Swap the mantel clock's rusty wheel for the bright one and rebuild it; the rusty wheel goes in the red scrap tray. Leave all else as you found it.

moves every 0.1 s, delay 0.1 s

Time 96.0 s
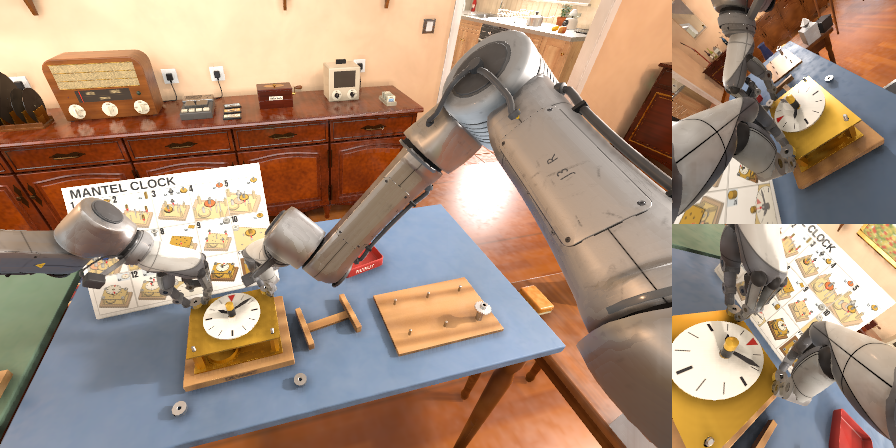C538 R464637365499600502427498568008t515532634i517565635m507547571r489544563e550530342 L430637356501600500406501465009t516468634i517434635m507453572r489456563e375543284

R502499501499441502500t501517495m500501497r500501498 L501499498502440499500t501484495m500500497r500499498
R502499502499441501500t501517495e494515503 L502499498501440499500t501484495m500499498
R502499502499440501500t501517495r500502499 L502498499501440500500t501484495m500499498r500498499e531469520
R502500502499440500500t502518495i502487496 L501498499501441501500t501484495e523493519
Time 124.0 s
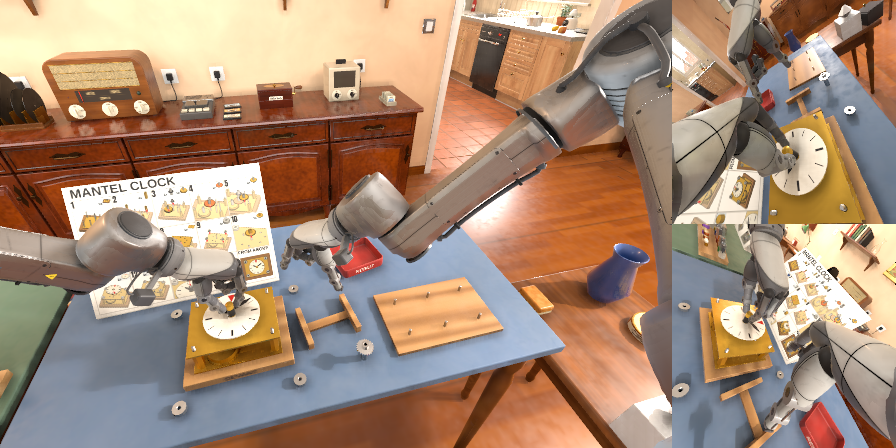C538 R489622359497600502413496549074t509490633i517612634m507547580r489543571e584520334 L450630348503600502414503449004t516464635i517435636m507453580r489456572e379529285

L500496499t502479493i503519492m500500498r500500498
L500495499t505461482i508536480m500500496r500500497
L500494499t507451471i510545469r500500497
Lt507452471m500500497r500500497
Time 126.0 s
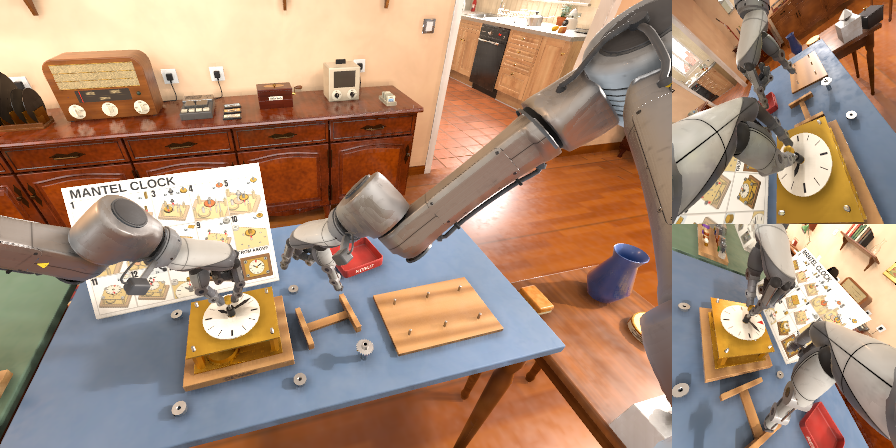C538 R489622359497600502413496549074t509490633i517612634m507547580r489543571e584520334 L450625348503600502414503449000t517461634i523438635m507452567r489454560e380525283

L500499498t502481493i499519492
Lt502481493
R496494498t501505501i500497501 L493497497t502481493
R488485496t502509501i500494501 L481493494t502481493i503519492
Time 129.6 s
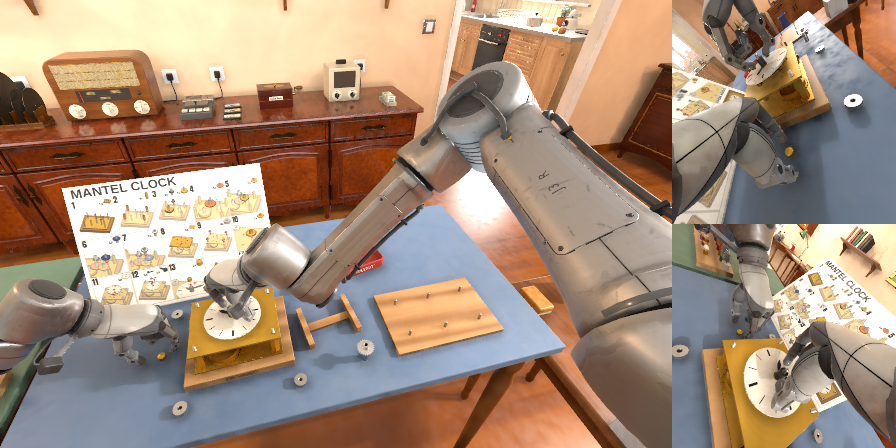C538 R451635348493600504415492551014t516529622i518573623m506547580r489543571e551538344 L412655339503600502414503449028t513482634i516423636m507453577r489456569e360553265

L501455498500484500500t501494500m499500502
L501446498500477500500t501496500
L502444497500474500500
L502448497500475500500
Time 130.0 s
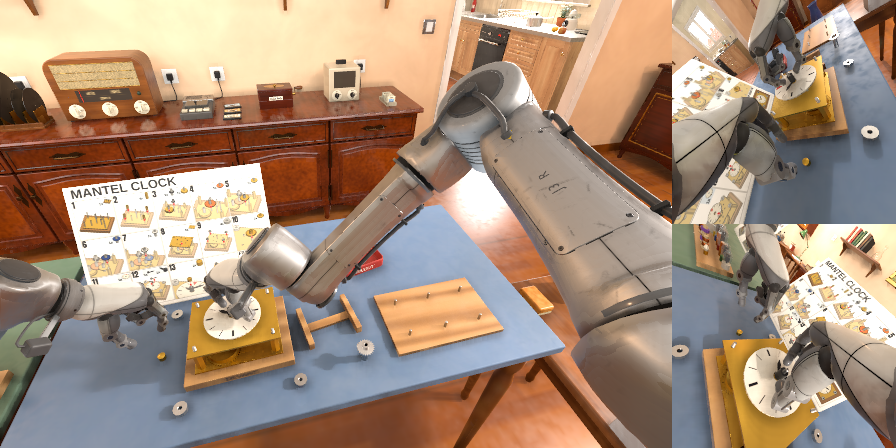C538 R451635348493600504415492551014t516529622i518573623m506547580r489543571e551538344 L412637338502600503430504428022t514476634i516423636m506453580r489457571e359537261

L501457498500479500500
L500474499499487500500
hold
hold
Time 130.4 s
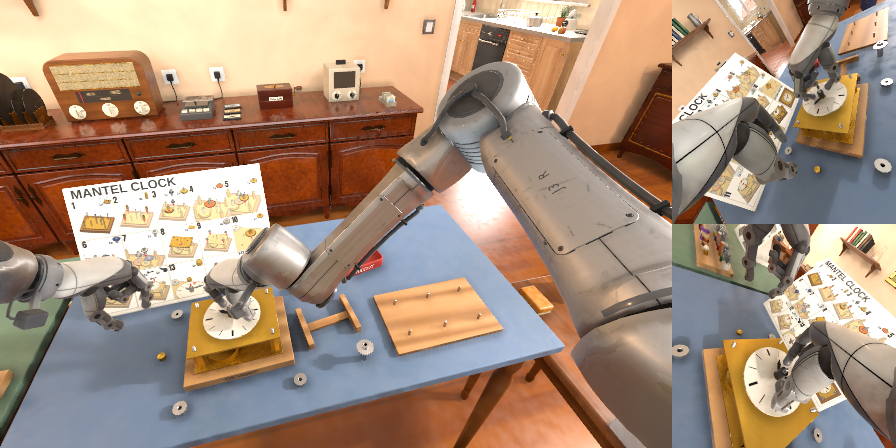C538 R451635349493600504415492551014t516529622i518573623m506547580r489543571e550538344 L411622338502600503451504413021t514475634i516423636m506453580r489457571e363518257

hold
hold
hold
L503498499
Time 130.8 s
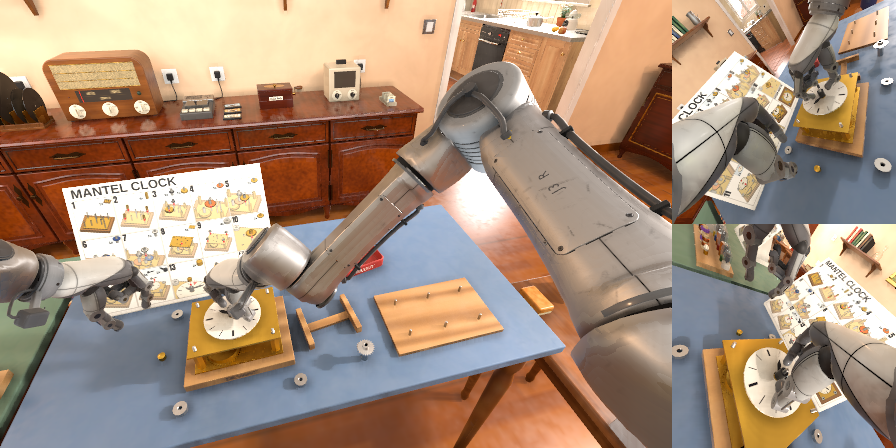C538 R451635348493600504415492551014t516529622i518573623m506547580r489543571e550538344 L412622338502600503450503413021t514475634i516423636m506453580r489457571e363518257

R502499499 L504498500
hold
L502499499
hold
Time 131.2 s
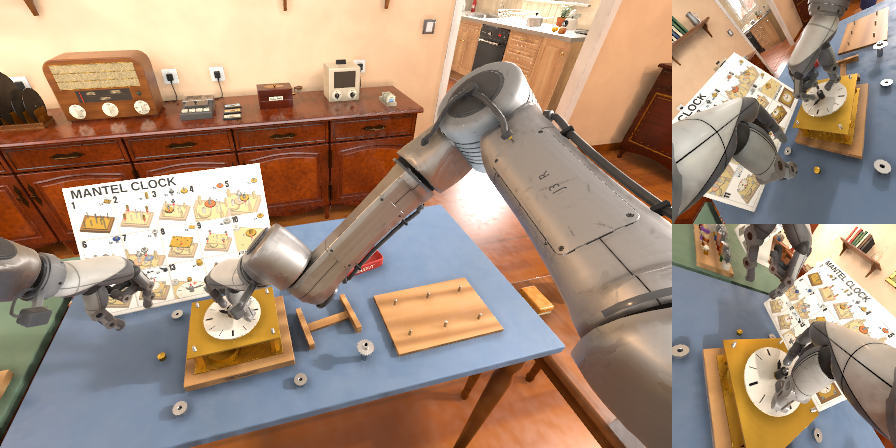C538 R451635348493600504415492551014t516529622i518573623m506547580r489543571e551538344 L412622338502600503450503413021t514475634i516423636m506453580r489457571e364517257

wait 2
Lt499505501i499493501
Lt497516502i499481502
Lt496527500i500471500
Lt496529498i501473497
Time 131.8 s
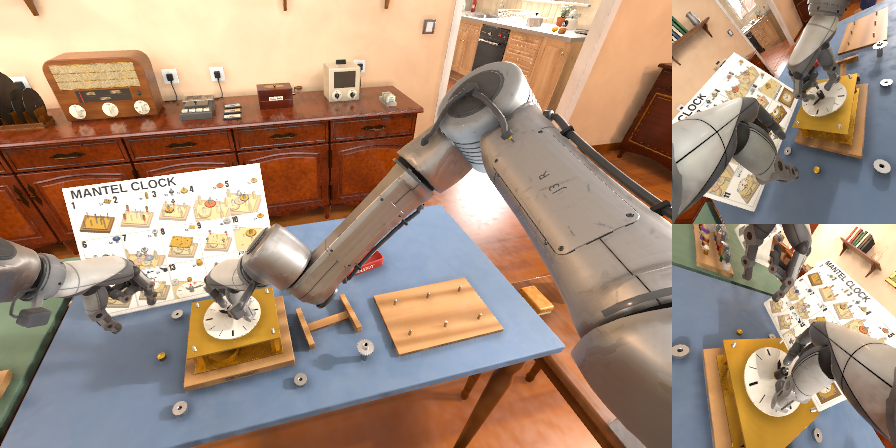C538 R451635348493600504415492551014t516529622i518573623m506547580r489543571e551538344 L412622338502600503450503413038t512485636i516409638m506453580r489457571e364517257

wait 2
Li500497499
hold
Rt500502500i500498500
R501499499500501501500t501505500i500496500
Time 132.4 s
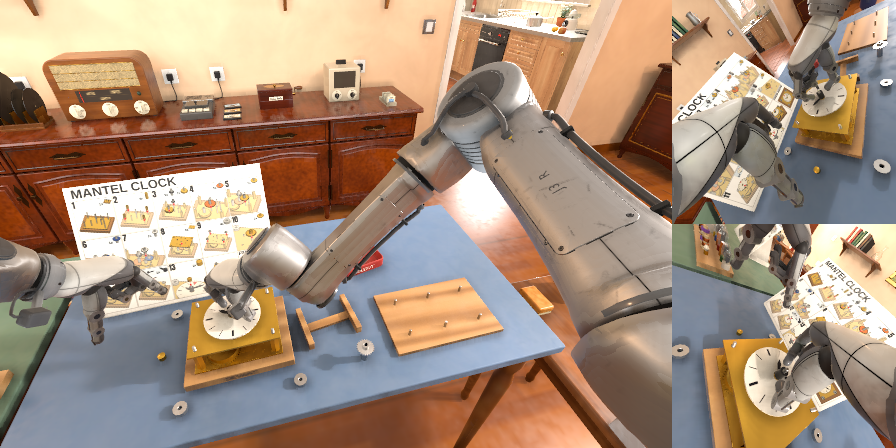C538 R451635348493600504415492551014t516529622i518573623m506547580r489543571e551538344 L412622338502600503450503413073t509510633i517389635m506453580r489457571e364517257

Ri500496500
R501499499500500500500t501505500i501495500
Rt501505500i501495500e496495499
Rt501505500
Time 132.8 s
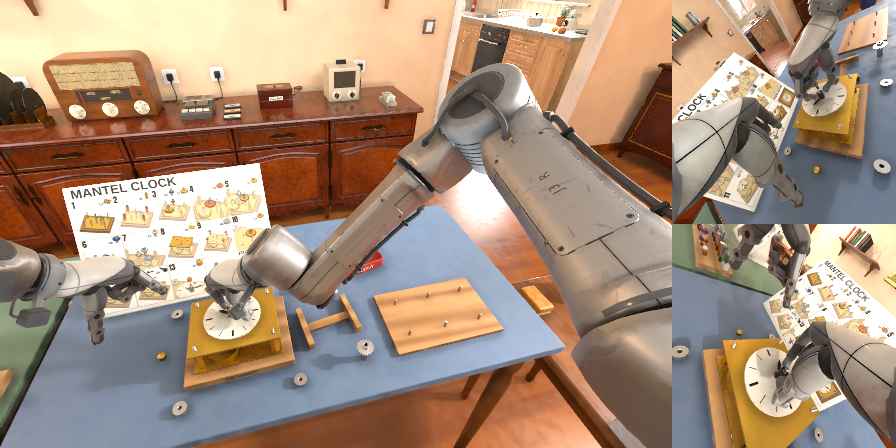C538 R451635348493600504415491552006t517535622i519568624m506547580r489543571e551539344 L412622338502600503450503413073t509510633i517389635m506453580r489457571e364517257

Rt501505500i500495500
R502499499t500501500i499500500
R502498500t500502499i500497498m500500499r500500499
R502497500t500505498i501494497m500500496r500500497
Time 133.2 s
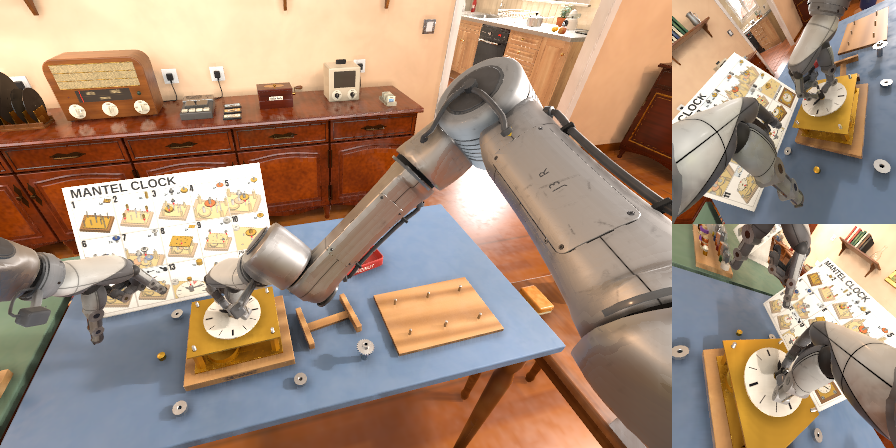C538 R451634348493600504415491552002t518538622i518566624m506547580r489543571e550537344 L412622338502600503450503413073t509510633i517389635m506453580r489457571e364517257

R501494499t500505498r500500497
R501489499t500505498m500500497r500500497
R501484499t500505498m500500497r500500497
R501483499t500505498m500500497r500500497
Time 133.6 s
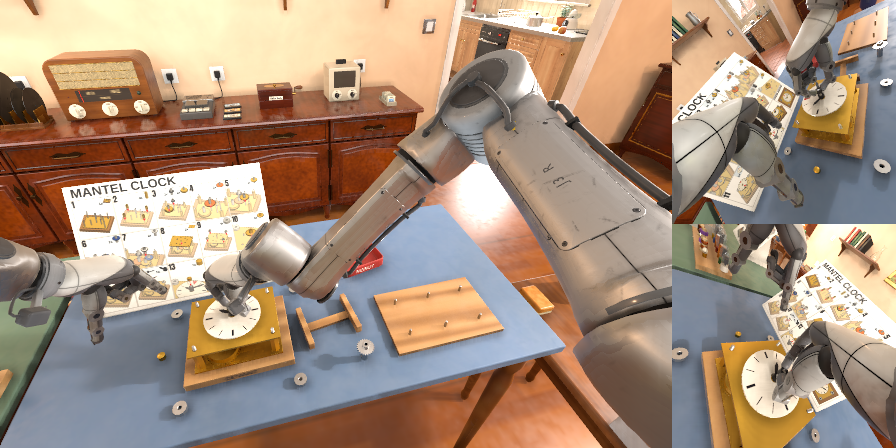C538 R451631348493600504415491552001t518539622i519565623m507547576r489543568e550535343 L412622338502600503450503413073t509510633i517389635m506453580r489457571e364517257

R501486499t500505499m500500497r500500497
R501492499t500505499m500500497r500501497
hold
Rt500505498m500500497r500501497
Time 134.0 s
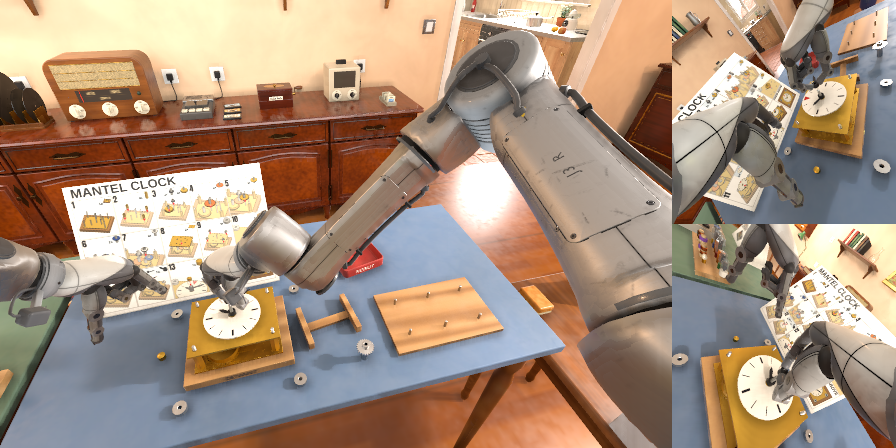C538 R451627348493600504415491552001t518539622i519565623m507547572r489544564e551531342 L412622338502600503450503413073t509510633i517389635m506453580r489457571e364517257

hold
Rt500505498m500501497r500501498
hold
R504498496 L504496500t501496501i500503501
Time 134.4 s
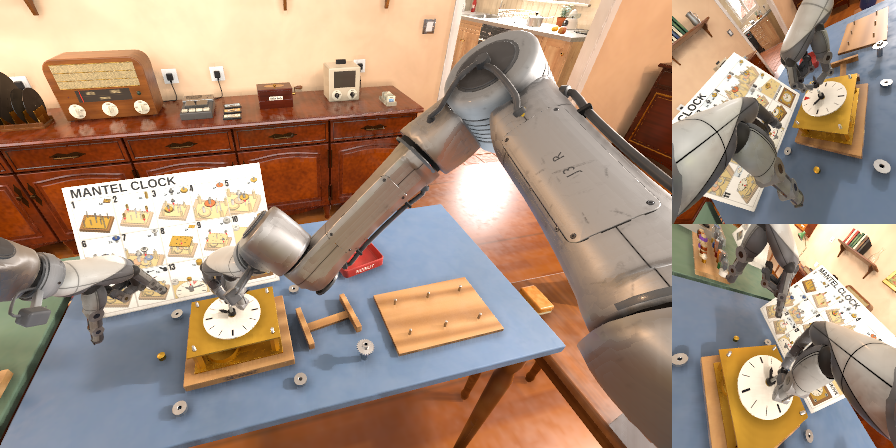C538 R451627348493600504415491552001t518539622i519565623m507548569r489545561e551531342 L412622338502600503450503413073t509510633i517389635m506453580r489457571e364517257

R511497485500499500500t500505499m500501499r500501499 L511487502501500500500t501493501i499506501
R519499471500498500500 L522482505t502490500i500509500
R527506458500497500500t500505499e518510503 L539489510501500500500t502490500i500510500
R531516451500496500500t500505498e515518504 L551501514502500499500t501491500i500510499
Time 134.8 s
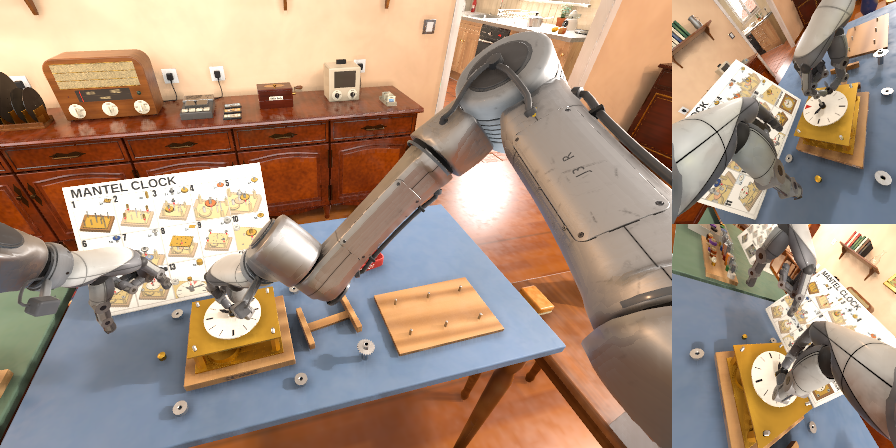C538 R456627340493600504414491550002t518539622i519565623m507549568r489546560e555531343 L418617340502600504450504413059t510501634i516398636m506453580r489457571e366514259

R531526452500495500500t500505498e513528505 L555508515502500499500t502491497i500510496
R526534458499495500500t500505498e511539505 L552509515502500499500t502490494i500510493
R518544471499495500500t500505498e507548504 L547508512502500499500t503490490i500510490
R510549484500496500500t500505498e502551503 L539508510503500499500t502490491i500509492
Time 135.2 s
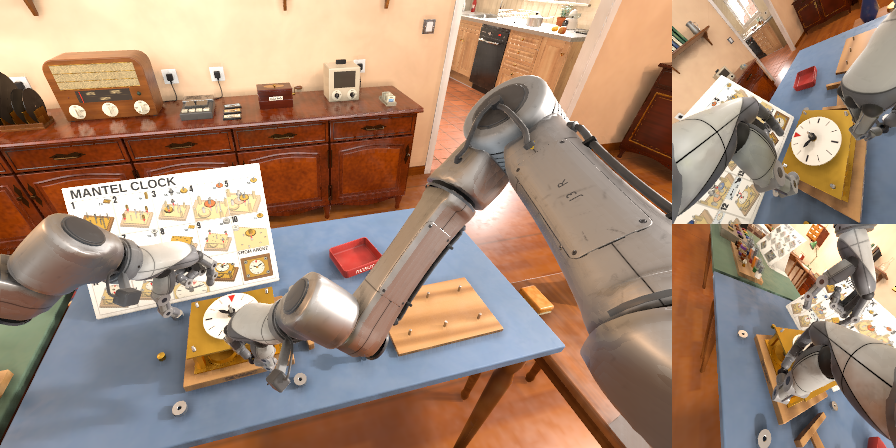C538 R467639322492600504411491545002t518539622i519565623m507549568r489546560e560542344 L440621346503600505450506413039t513488630i516412630m506453580r489457571e376515274

R504547493500497500500t500505498e499546500 L528509507t502490494i500510495
R501539497500498500500t499505499 L518509504t502491497i501510498
R500529498t499505499 L509506501t501494499i501506499
R501519499500499500500t499505499 Lt501496500i501505500
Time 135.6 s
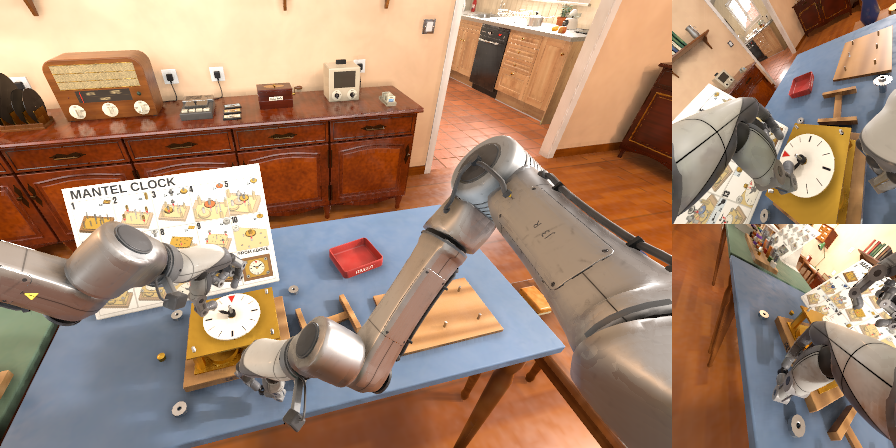C538 R469658319492600504409491541002t518539622i519565623m507549568r489546560e560561344 L450625349504600507450508414021t515476622i517424623m506453580r489457571e382519283

R501508499t499505498 Lt500497500
Rt499505498 Lt501496500
R500500499t499505498 Lt499501500i500504499m500500499
Rt499505498 Lt500501500i499500500m501500500
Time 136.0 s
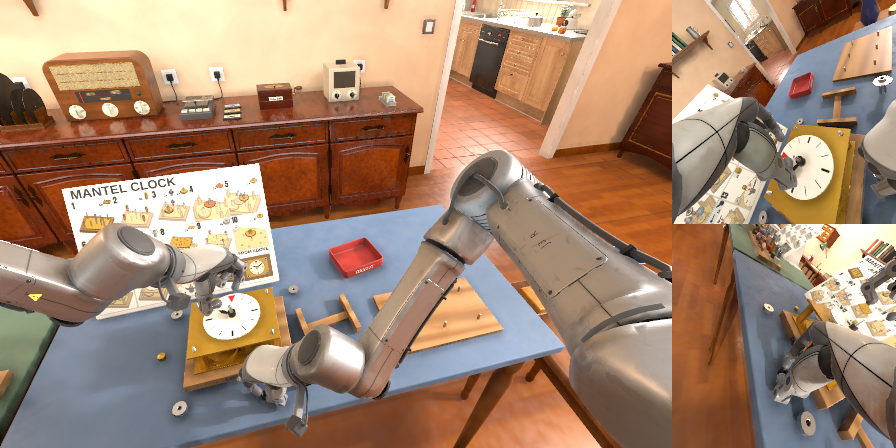C538 R469661319492600504409491540002t518539622i519565623m507549568r489546560e561566344 L450625349504600508450509414016t516472622i518427624m506453580r489457571e382520284

Rt499505499 Lt500499500
Rt499505499 Li500499500m500500501
Rt499505499
Rt499505498
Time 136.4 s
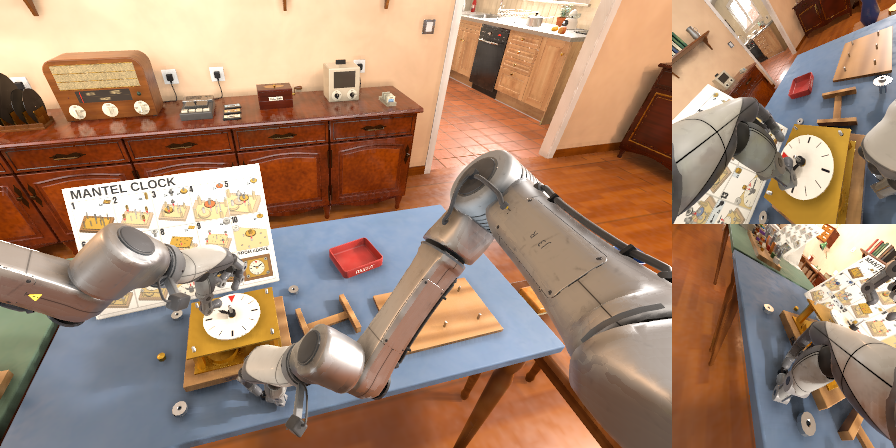C538 R469661319492600504409491540002t518539622i519565623m507549568r489546560e561566344 L450625349504600508450509414015t516472622i518427623m507453580r489457571e382520283

Rt499505498 L499500499
Rt499505498 L498500499
Rt499505499
Rt499505499
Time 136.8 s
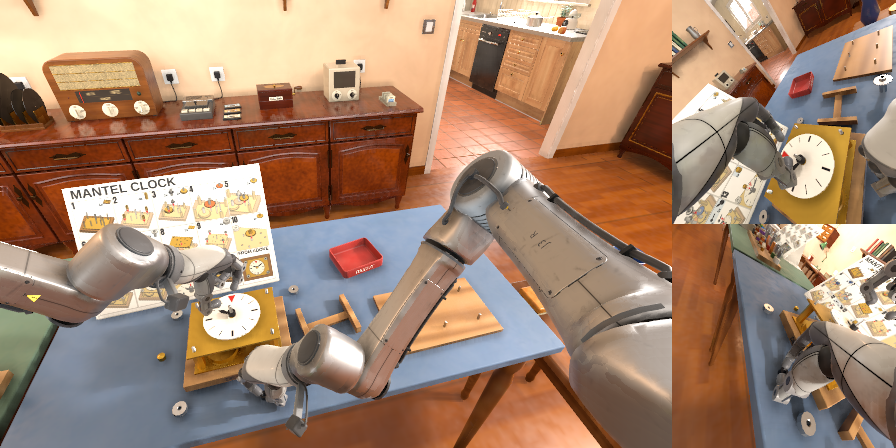C538 R469661319492600504409491540002t518539622i519565623m507549568r489546560e561566344 L450625349504600508450509414015t516471622i518428623m507453580r489457571e382520283

Rt499505499
Rt499504499 L501500499
Rt499502499i500498499 L501510499500501500500
R500499499500501500500t500499500i500501500 L501524498500503500500
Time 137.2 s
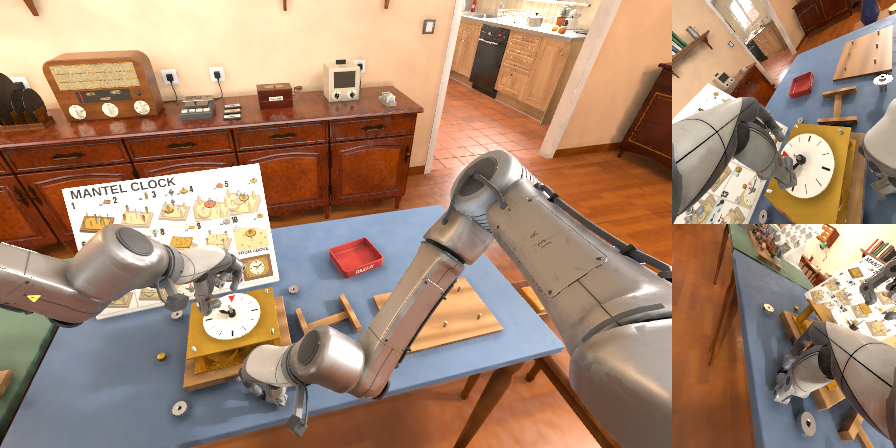C538 R469661319492600504409491540002t518539622i519565623m507549568r489546560e561566344 L450626349504600508450509414015t516471622i518428623m507453580r489457571e382520283

L500529498
R500500500500500500500t500499500 L500525499500502500500e498526507
Rt500499500i500501500 L500515499e500517505
R501499499t500498500i500502500 Le498509501
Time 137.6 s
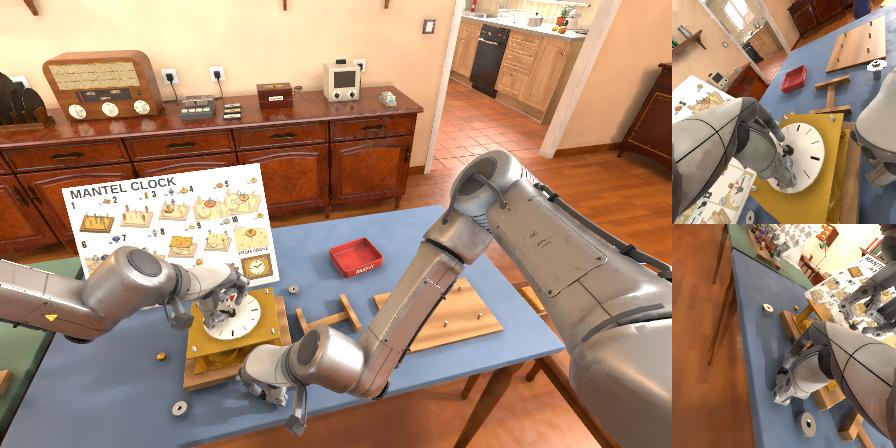C538 R469661319492600503409491541004t518538622i519566623m507549568r489546560e561566344 L450636349504600507447508415015t516471622i518428623m507453580r489457571e380530286

R501499499t499492500i499506499m500499502r500499502 L501500498
Rt499492500i499506500m500499506r500499505
R501498499i499503500r500499506
R501495499t499496501m500500507r500499506 Lt500500501
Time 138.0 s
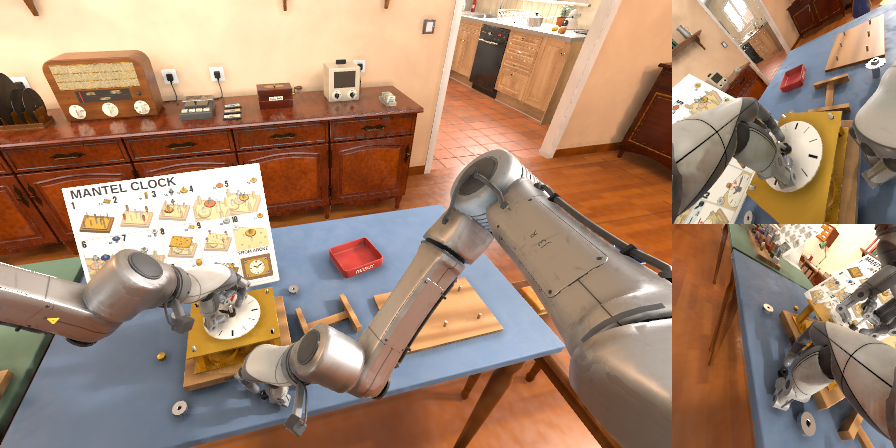C538 R469661319492600504409491541012t517531621i518572623m507548571r489545563e561566344 L450637348504600507447508415014t516471622i518428623m507453580r489457571e380532286

R500490499m500500506r500499505
R500485499t500499500m500499506r500499505e498483502
R500471500500505500500m500500502r500499503
R501455501500513500500t500501500m500500502 Lt500501501
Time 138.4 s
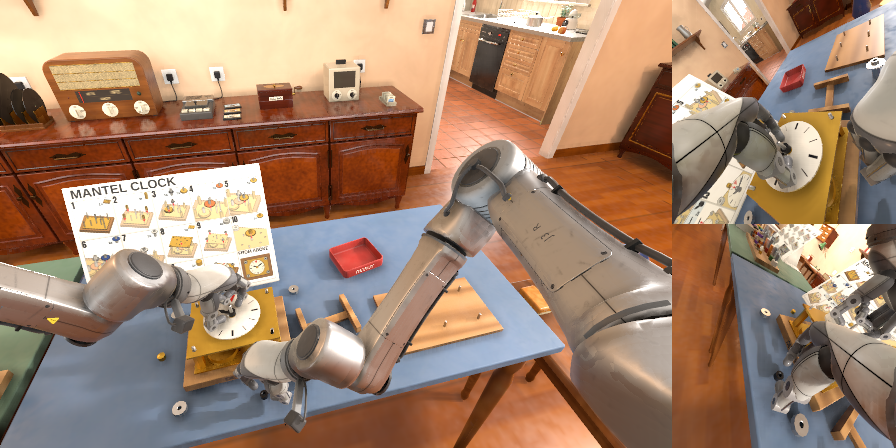C538 R469656319492600504409491541015t516529622i518572623m507547579r489544570e561563345 L450637348504600507447508415014t516470622i518428623m507453580r489457571e380532286

R506448511500520500500e502461500
R514449525500525500500e509456498
R522458540500528499500e517459496
R527468549501528499500e521469494 L501500500
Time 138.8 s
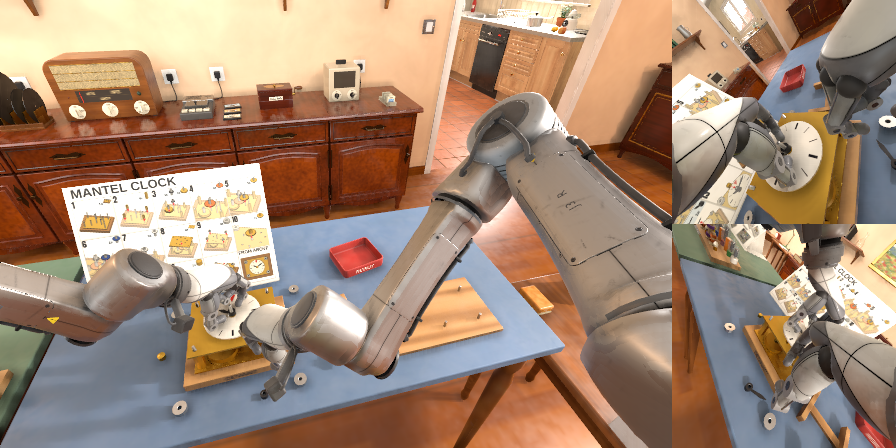C538 R472636327492600505426491566014t516529622i518572623m507547580r489543571e562547345 L450637349504600507447508415014t516470622i518428623m507453580r489457571e380532286

R529476554501528499500e523473494
R529478555501527499500e520477493 Lt500502501
R527479551501525500500e516480493
R523482544501522500500
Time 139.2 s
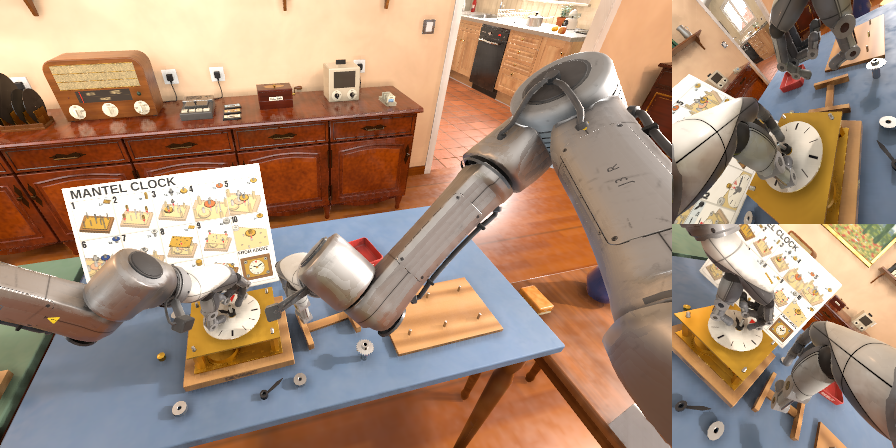C538 R484626349496600507456492589014t516529622i518572623m507547580r489543571e572535342 L450637349504600507447508415014t516471622i518428623m507453580r489457571e380531286

R516488529500515499500
R507494513500507499500
hold
hold
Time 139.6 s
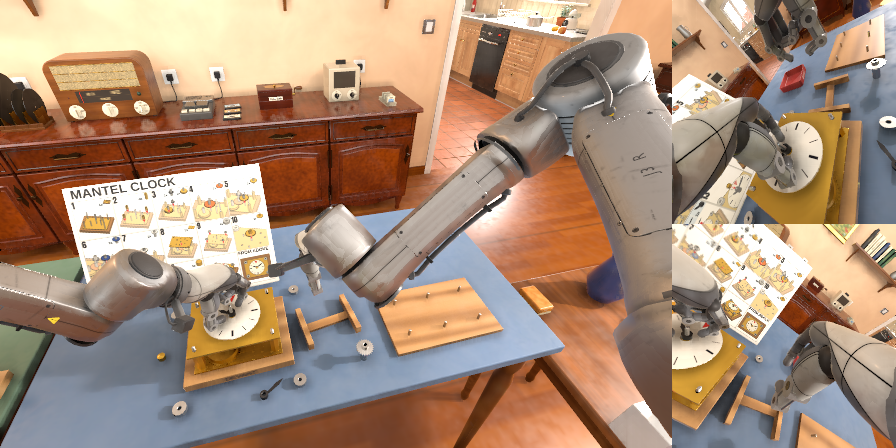C538 R489622359497600507472492596014t516529622i518572623m507547580r489543571e576531340 L450637349504600507447508415015t516471622i518428623m507453580r489457571e380532286

hold
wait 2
R499500500
hold
hold
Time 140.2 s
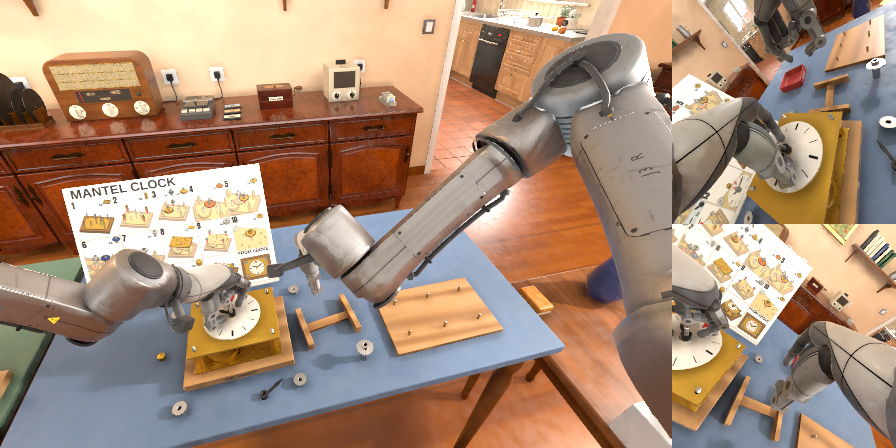C538 R489623359498600508472492596014t516529622i518572623m507547580r489543571e575531340 L450637349504600507447508415015t516471622i518428623m507453580r489457571e380532286

hold
Lt500498500i500502500
Lt501495500i500504500
Li500504500
Lt501495500i501504500
Lt501496500i501505500
Lt501496500
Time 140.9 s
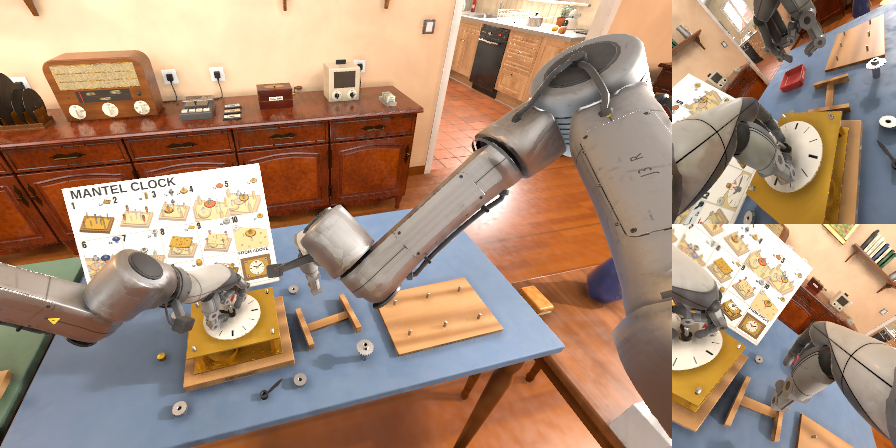C538 R489623359498600508472492596014t516529622i518572623m507547580r489543571e575531340 L450637349504600507447508415008t517466622i518431623m507453580r489457571e380532286

Lt501496500i500505500
Lt501496500i500505500
L500497499t500500501i500501500
L500495499t500497499i500503498m500500499r500500499
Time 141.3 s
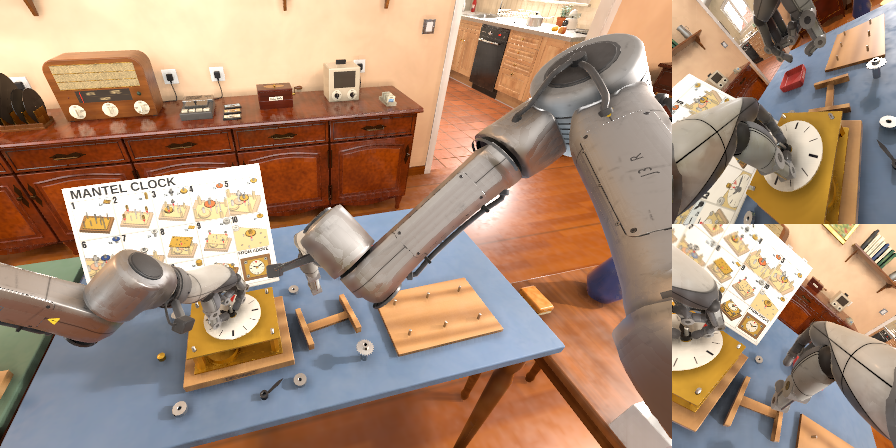C538 R489623359498600508472492596014t516529622i518572623m507547580r489543571e575531340 L450637349504600507447508415002t517463622i519435624m507453580r489457571e380532286

L500490499m500500496r500500497
L501484499t500496499i500504499e503487498
L501479499t500497499m500500496r500500497e504482497
L500478499m500500497r500500497e504481496
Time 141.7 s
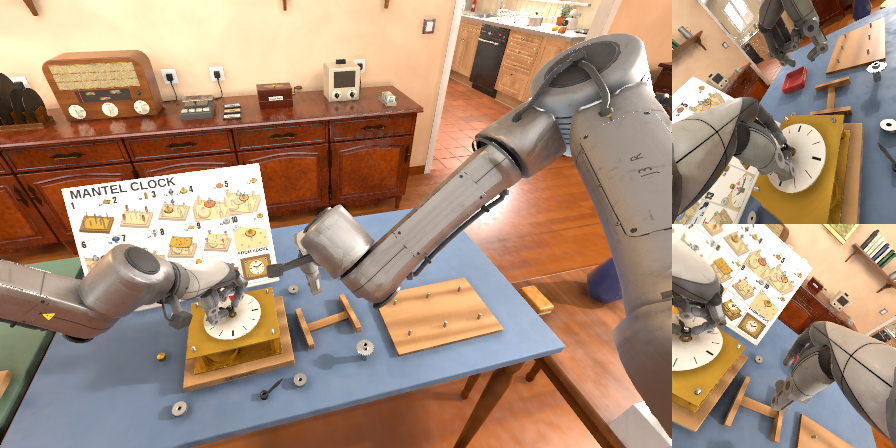C538 R489622359498600508472492596014t516529622i518572623m507547580r489543571e575531340 L450633348504600507447508415002t518462622i519436623m507453577r489457569e380528285

L500485499t500497499r500499498e503488498
Le501497500
hold
hold
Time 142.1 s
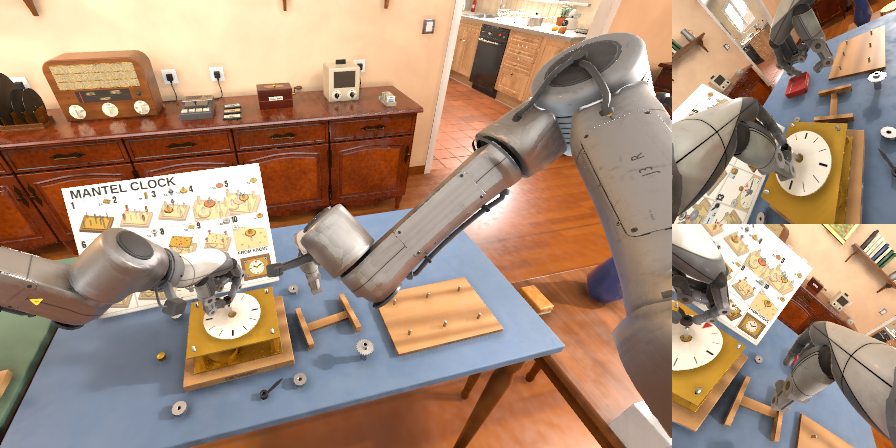C538 R489622359497600508472492596014t516529622i518572623m507547580r489543571e575531340 L450627349504600507447508415002t518462622i518436624m507453574r489456566e381523284

hold
hold
L500497484500503500500
L500498468500507500500e487500487
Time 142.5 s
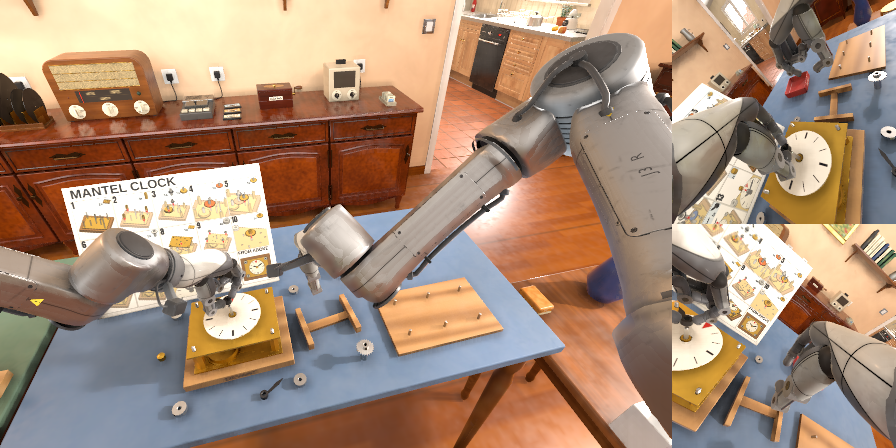C538 R489622359497600508472492596014t516529622i518572623m507547580r489543571e575531340 L450628348504600507447508416002t518462622i518436624m507453574r489456566e381523283

L499504452500511499500e479508481
L498514443500515499500
L498523442500517500500t500496499i501504498m500499499r500500498
L498532447499517500500t500496499i501505498m500499498r500499498
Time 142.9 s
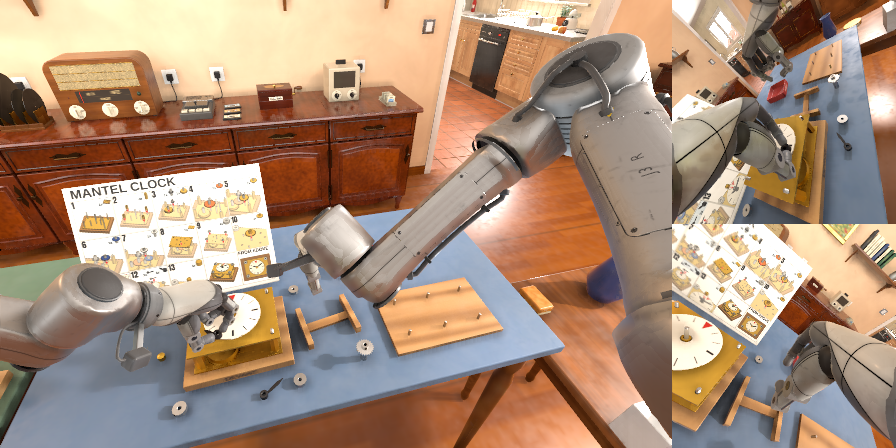C538 R489622359497600508472492596014t516529622i518572623m507547580r489543571e575531340 L449631329506600507433509426002t518462622i518436624m507453574r489456566e372525276

L499542462499516500500t500495498i501505497m500499497r500499497
L500550478499516500500t500494498i501506497m500500497
L500548490499513500500t500494498m500500497r500499497
L500541496499510499500t500494499
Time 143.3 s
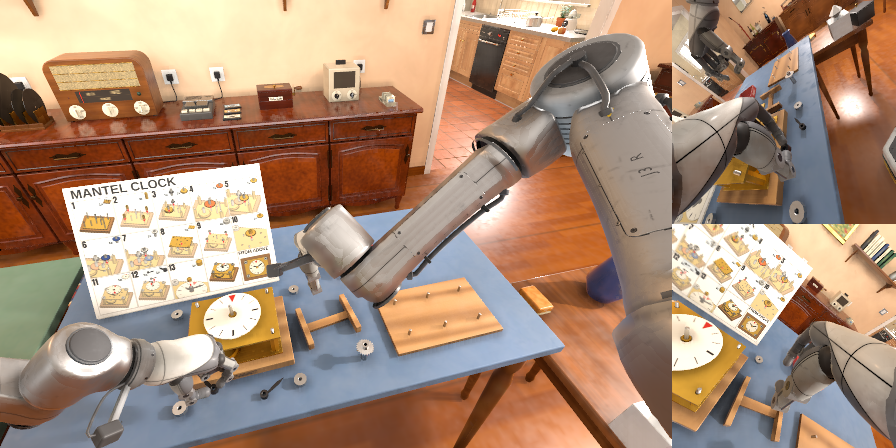C538 R489622359498600508472492596014t516529622i518572623m507547580r489543571e575531340 L449649315507600505418508443002t518462622i519437623m507452571r489455563e364543271

L501530499t500494499m500499498
L501521499500502500500t500494498
L501511499t500495498i501505498
Lt500497499i501503499m500500501
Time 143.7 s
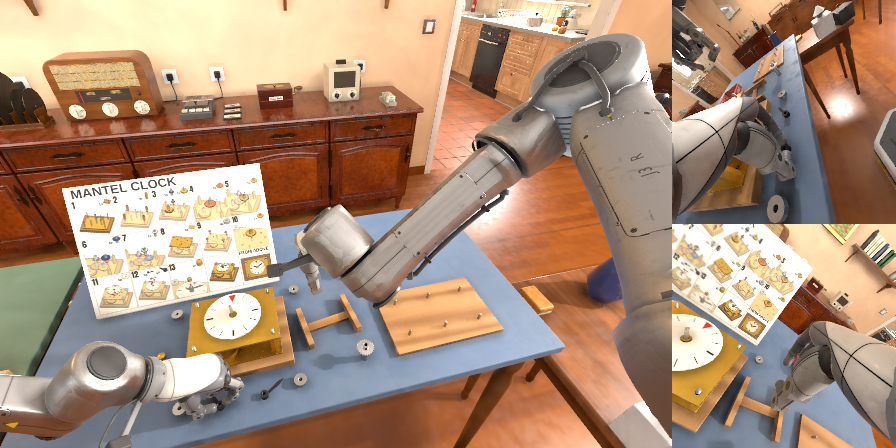C538 R489622359498600508472492596014t516529622i518572623m507547580r489543571e575531340 L449661315507600504415508449002t518462622i519437623m507451568r489454561e364557271

Lt499498500i500503499m500501503r500501502
Lt499497500
Lt499497500i500503499
Lt500499500i501501500m500499499r500499499
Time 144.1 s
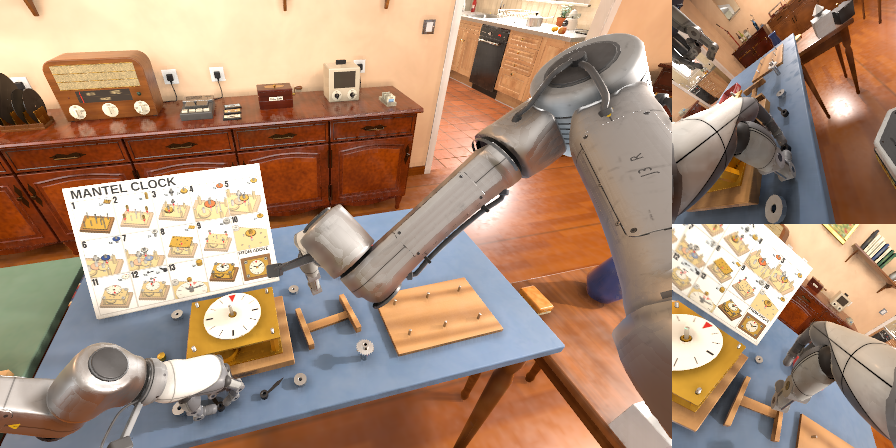C538 R489622359498600508472492596014t516529622i518572623m507547580r489543571e575531340 L449661315507600504415508449002t518462622i519436624m507452571r489455563e363558271

Lt500501500i501500500r500499498
Li500499500
L500500499t500501500m500500499
Lt500502500i500498500
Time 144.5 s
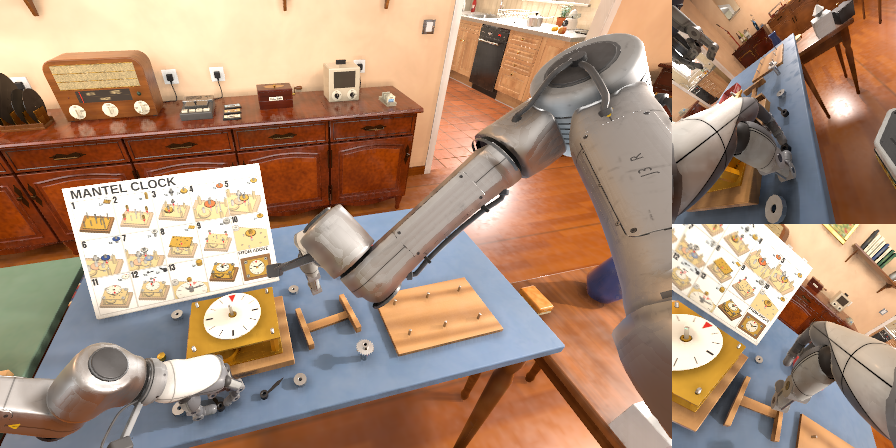C538 R489622359498600508472492596014t516529622i518572623m507547580r489543571e575531340 L449661315508600504415508449003t518463622i519435624m507451570r489454561e363558271

Lt500504500i500497500
Lt499509501i499492500m500501503r500501503
L501499499t498510501i498491500m500501506r500501506
L501497499t498510501i498494500m500500506r500501506
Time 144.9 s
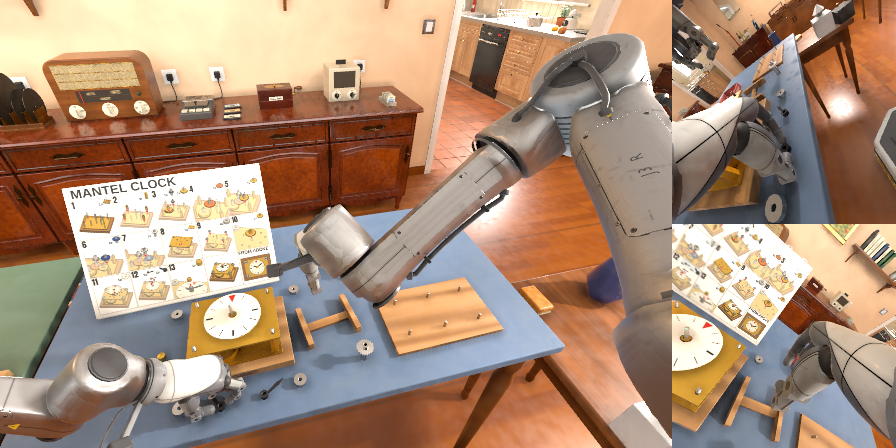C538 R489622359498600508472492596014t516529622i518572623m507547580r489543571e575531340 L449661315507600504415508449010t517467621i518430624m507452571r489455563e363558271

L500494499t499508501i500499500m500500506r500501506
L500489499i500502500m500501505r500501504
L501481499501498500500t500498500m500501504r500501503
L501466499501488500500t501496500r500501502e503463503
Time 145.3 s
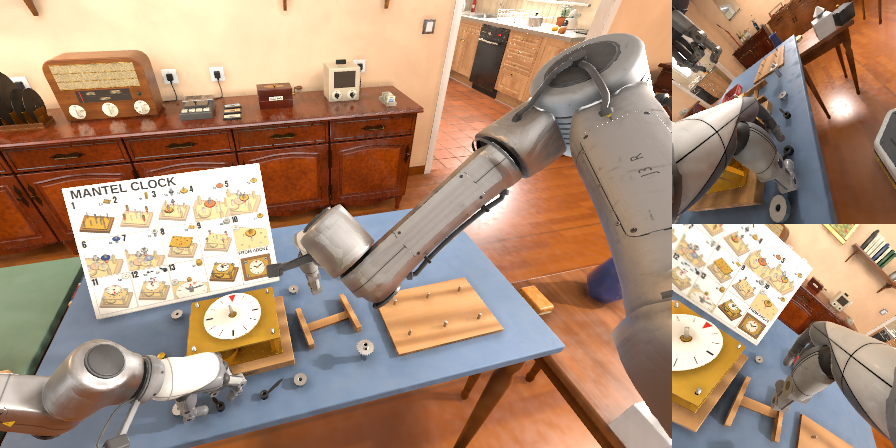C538 R489622359498600508472492596014t516529622i518572623m507547580r489543571e575531340 L449658315507600504415509448020t515476622i518427624m507453579r489456570e363556271

L498452501500477500500e507447503
L487447508500467500500
L473451517500461500500t500499500
L459461525500459500500t500499500e493473478
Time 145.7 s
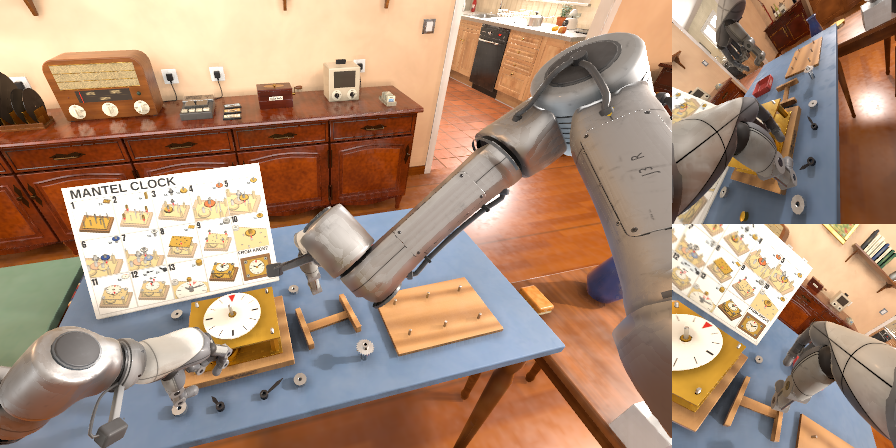C538 R489622359498600508472492596014t516529622i518572623m507547580r489543571e575531340 L445639317506600507438509422015t516472622i518427624m507453580r490457571e364537270

L450471529500458501500e488492476
L447478530500458501500e489500481
L448479530500460501500e497498491
L455481528500464501500
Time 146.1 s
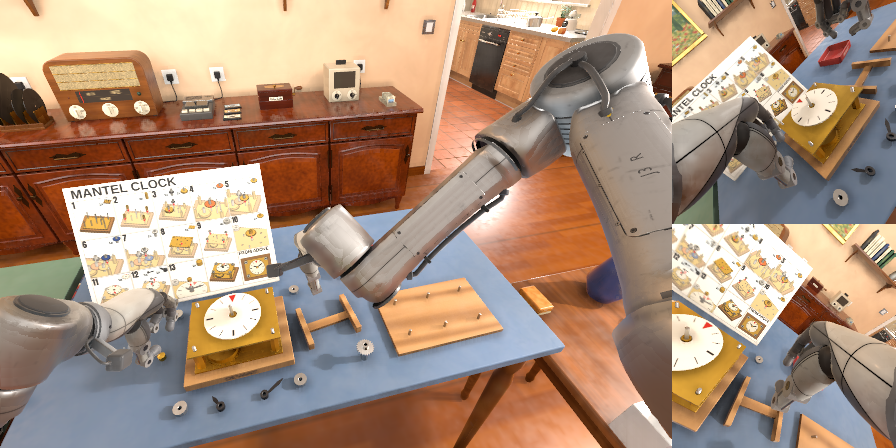C538 R489622359498600508472492596014t516529622i518572623m507547580r489543571e575531340 L425628330502600508493509401014t516471622i518427624m507453580r490457571e361530261

L463483523500470502500
L478489513500481502500
hold
L499499500
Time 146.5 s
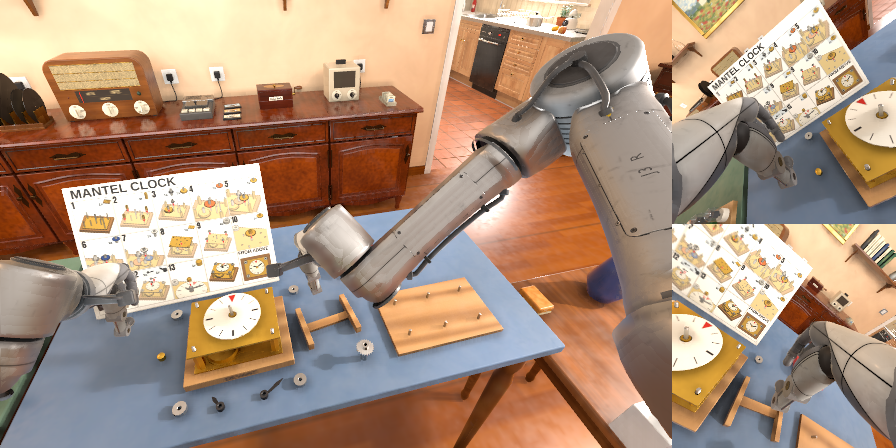C538 R489622359498600508472492596014t516529622i518572623m507547580r489543571e575531340 L412622337499600508528508404014t516471622i518427624m507453580r490457571e361527260

hold
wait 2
L501499500
L502499500
hold
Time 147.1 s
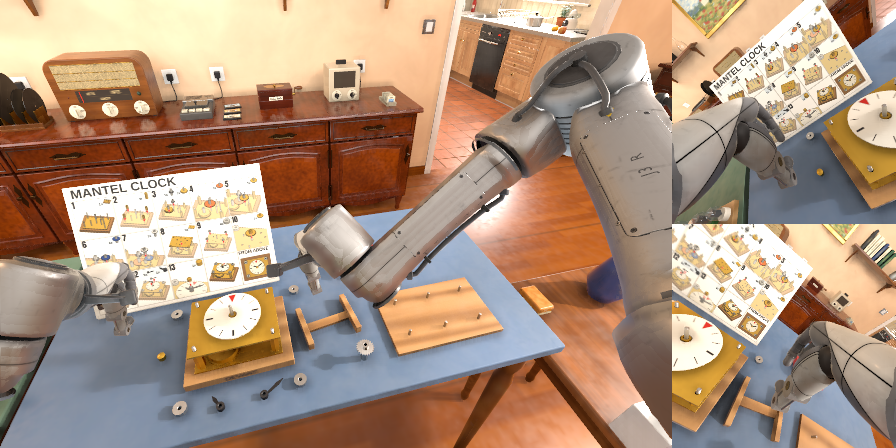C538 R489622359498600508472492596014t516529622i518572623m507547580r489543571e575531340 L412622338498600508528508404014t516471622i518427624m507453580r490457571e361527260

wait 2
Lt500501501i500499502m500500501
Lt498507506i500490508m499499510r500501505
Lt496520512i501477512m498485537r499499526
Lt494532510i503470509m499461550r497471554
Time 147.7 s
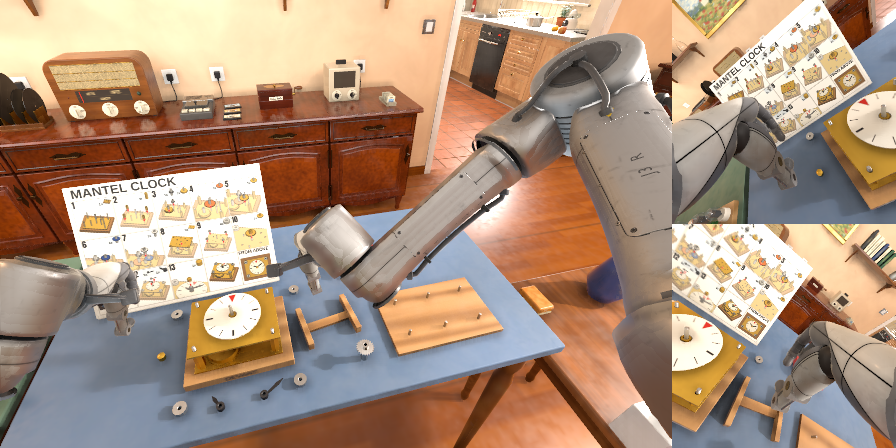C538 R489622359498600508472492596014t516529622i518572623m507547580r489543571e575531340 L412622338498600508528508404022t515475626i517421630m506453586r490458575e362527261

Lt495530505i504474503m499440542r498441553
Li506485499m500455518r499440532
Lt499509498i505493498m501473502r502458507
Lm501488499r502480498
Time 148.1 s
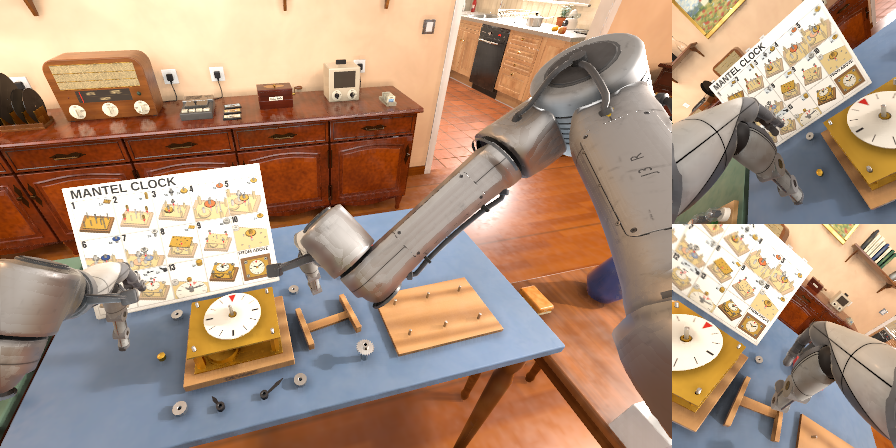C538 R489622359498600508472492596014t516529622i518572623m507547580r489543571e575531340 L412622338498600508528508404098t509508634i523390636m505397635r487401633e362527261

hold
Rt500499501i500502502m500500501 Lm501496501
Rt498493506i499511508m499501510r500499506
Rt496479512i501524512m498515537r499501526
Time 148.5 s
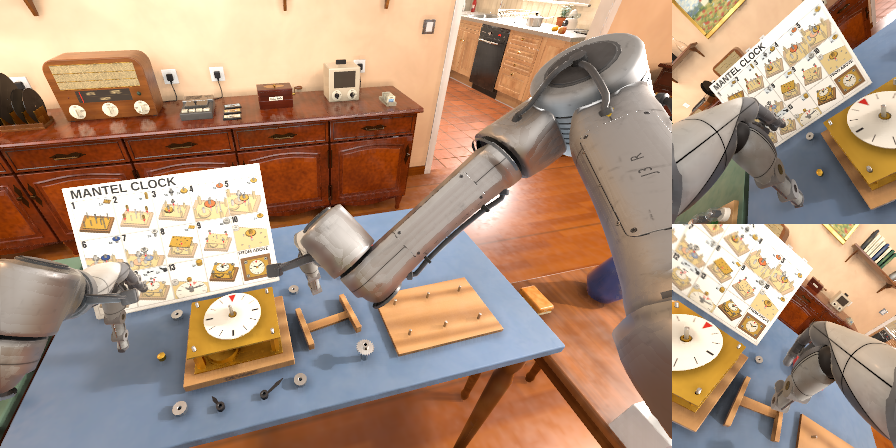C538 R489622359498600508472492596015t516529623i517574625m507547581r489543571e575531340 L412622338498600508528508404104t509510633i525392636m506387635r489387631e362527261

Rt494467510i505532509m498539550r498529554
Rt495470504i504525503m499561541r498559553
Ri506514499m501545518r500560532
Rt499491498i504506499m502526502r501542507
